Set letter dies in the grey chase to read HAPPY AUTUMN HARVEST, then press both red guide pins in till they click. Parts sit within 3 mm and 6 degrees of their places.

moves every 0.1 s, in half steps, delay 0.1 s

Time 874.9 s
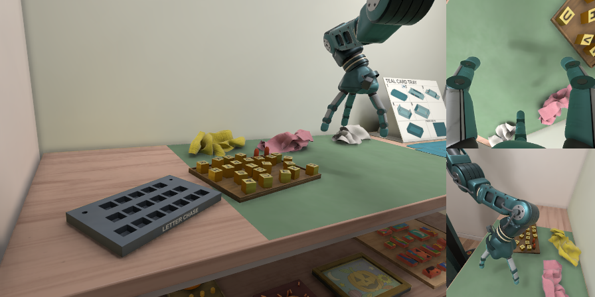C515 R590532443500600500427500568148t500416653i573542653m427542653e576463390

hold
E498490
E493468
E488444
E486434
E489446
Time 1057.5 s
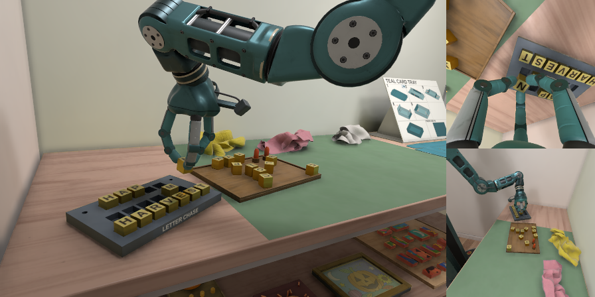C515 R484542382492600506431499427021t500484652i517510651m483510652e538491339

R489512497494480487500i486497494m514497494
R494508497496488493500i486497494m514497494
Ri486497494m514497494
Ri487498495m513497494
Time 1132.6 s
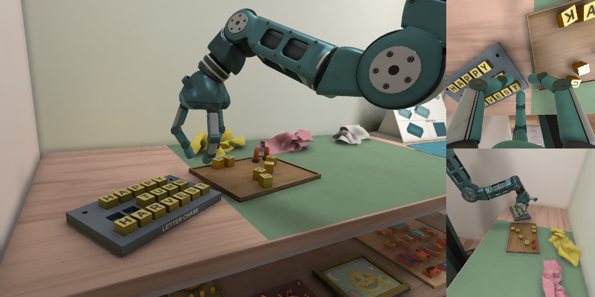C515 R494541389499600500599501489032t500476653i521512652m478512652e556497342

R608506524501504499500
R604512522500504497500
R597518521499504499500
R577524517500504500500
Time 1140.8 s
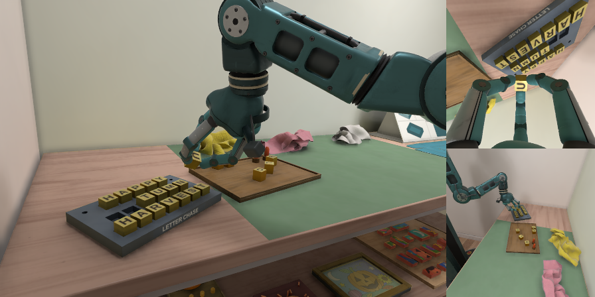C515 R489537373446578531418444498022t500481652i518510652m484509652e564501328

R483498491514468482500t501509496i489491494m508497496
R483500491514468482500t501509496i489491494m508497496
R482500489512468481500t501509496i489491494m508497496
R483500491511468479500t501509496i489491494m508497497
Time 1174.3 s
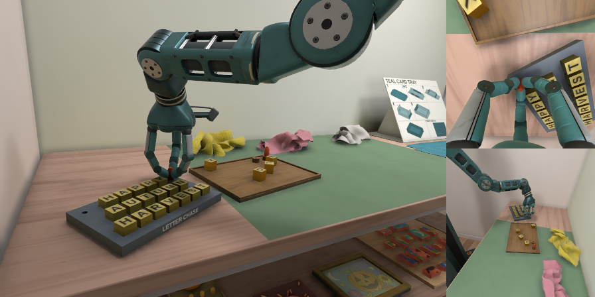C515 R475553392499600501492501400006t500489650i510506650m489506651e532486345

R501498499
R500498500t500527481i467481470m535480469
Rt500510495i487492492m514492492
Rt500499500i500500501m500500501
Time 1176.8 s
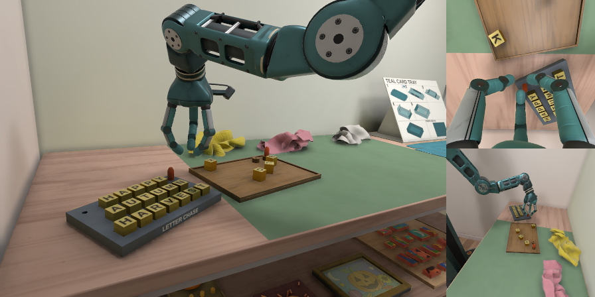C515 R485541402500600500495500400026t500479652i519511652m481511652e539490347

R581496575500496500500
R583500574501494499500
R583500574501494499500
R584500575500494500500
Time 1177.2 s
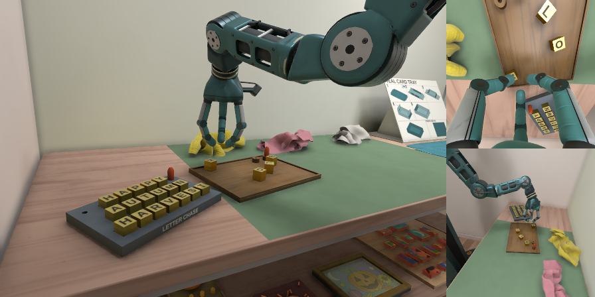C515 R503540417500600500498500400026t500479652i519511652m481511652e548491352

R582500576500494500500
R582502576
R580506571501496499500
R575508565503494500500
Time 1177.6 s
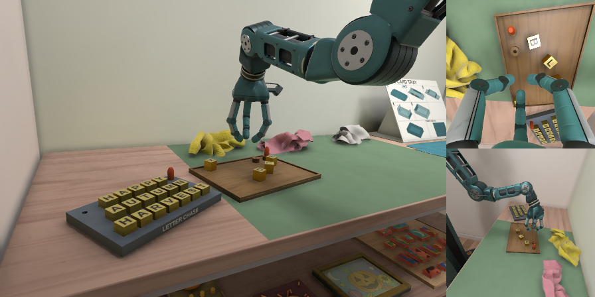C515 R520540433500600500502500400026t500479652i519511652m481511652e554490359

R560510554
R546514542500498500500
R528514526
R515512514
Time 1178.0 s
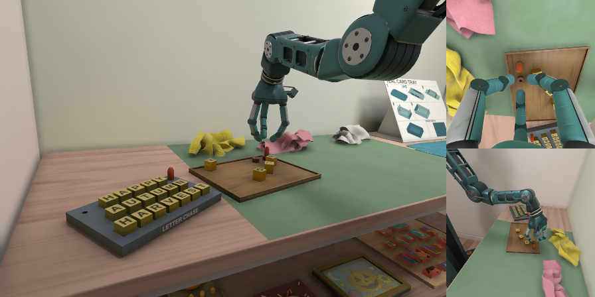C515 R533542444500600500505500400026t500479652i519511652m481511652e558488366

R504510502
R500506500
hold
hold
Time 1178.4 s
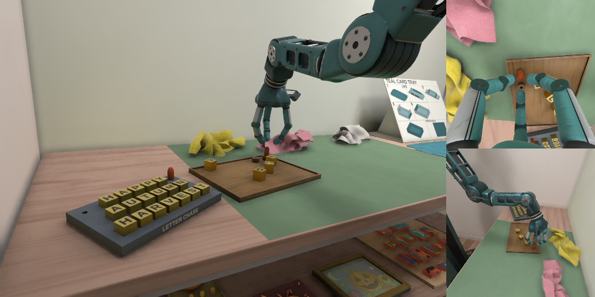C515 R535544446500600500505500400026t500479652i519511652m481511652e559488367

hold
R500508500500498500500
R500514500
R500520500
R500520500
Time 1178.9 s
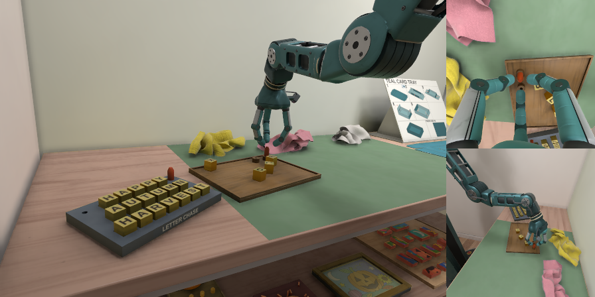C515 R535546446500600500506500400026t500479652i519511652m481511652e559488367

R500520500
R500518500
R500516500
R500512500
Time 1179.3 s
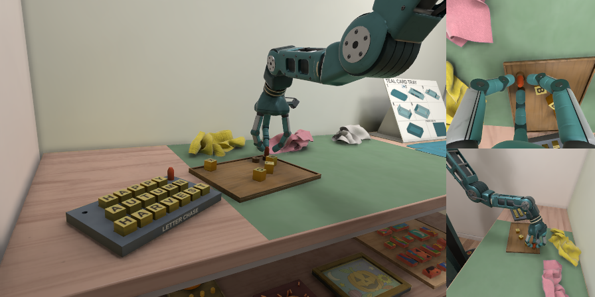C515 R535550446500600500506500400026t500479652i519511652m481511652e559488367

hold
R500502500
hold
Rt500504500i496498500m504498500
hold
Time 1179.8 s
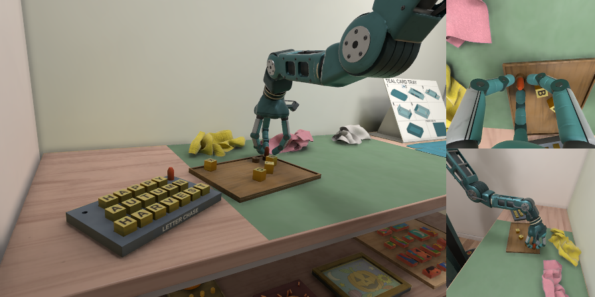C515 R535552446500600500506500400026t500479652i519511652m481511652e559488367

Rt500504500i496498500m504498500
Rt500504500i495497500m504498500
Rt500504500m504498500
Rt500504500i495497500m504498500
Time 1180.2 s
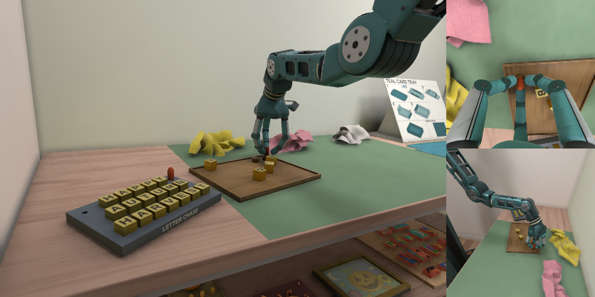C515 R535552446500600500506500400017t500483652i515508653m485508652e559488367

Rt500504500i495497500m504497500
Rt500499500i497499500m500500499
Rt500503498i496497497m505497497
Rt500507496i492495494m509495494
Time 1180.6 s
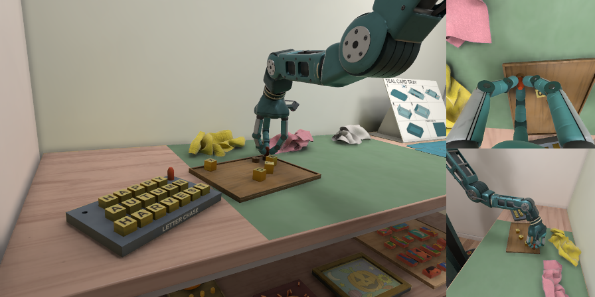C515 R535552446500600500506500400011t500486653i511506654m487507653e559488367

Rt500507497i493496495m509495496
hold
hold
hold
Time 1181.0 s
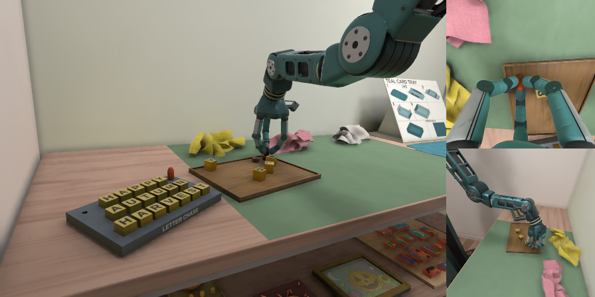C515 R535552446500600500506500400010t500486652i510506652m488507652e559488367

R500482500
R499462499
R488442487500498500500
R473434470500494500500
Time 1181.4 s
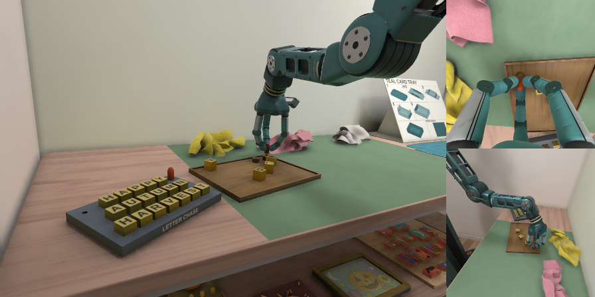C515 R535548446500600500506500400010t500486652i511506652m488507652e559488367

R449446446500490500500
R431466427500486500500t500507497i492495496m509494495
R421484415499482499500t500508496i491494495m510493494
R421490415499482499500m511493493
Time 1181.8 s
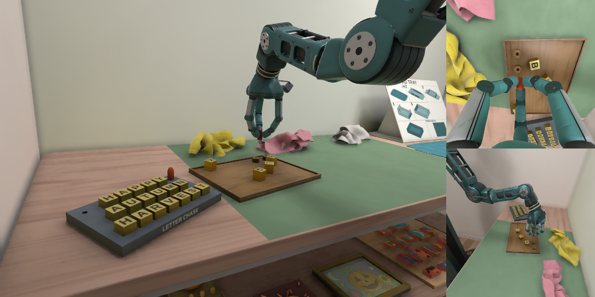C515 R526538436500600501512501401010t500486652i510506652m488507652e557491360

R419496417500482500500m511493494
R421498415499482501500m510493494
R421500415499482501500i490494494m510493494
R419500414499482501500
